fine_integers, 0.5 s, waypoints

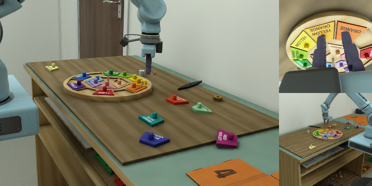R 599 59 851, 0 0 -100, -57 -82 0, 25. Base. Camera 3 -894 1126, 48 82 -31, 87 -50 4
59871,5851,85059,-29960,9449,-37,2533,0,0,0

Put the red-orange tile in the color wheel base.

60909,-6139,83581,-31444,-298,5,2533,2,18,0
